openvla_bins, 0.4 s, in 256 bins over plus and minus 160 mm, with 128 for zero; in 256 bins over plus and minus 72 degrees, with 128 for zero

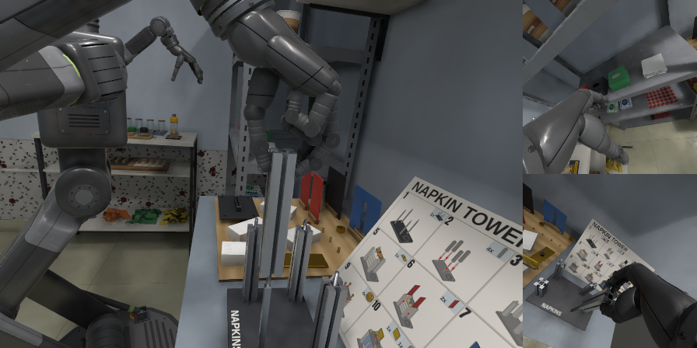R 24 -14 299, -10 95 31, 98 5 16, 21, tips 15 27 125, 24 64 125, 6 63 126, -10 43 56, -22 42 51. L -324 -412 1210, -9 95 30, -88 6 -46, 96, tips 15 12 123, 21 -106 124, 4 -106 125, -13 -107 122, -28 -104 102. Base. Camera 399, 9 -95 -30

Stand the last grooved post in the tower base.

127 144 133 128 128 128 16 128 128 128 128 128 128 128 128 128 128 128 128 128 128 128 128 128 128 128 128 128 255 128 128 128 128 128 128 128 128 128 128 128 128 128 128 128 128 128 128
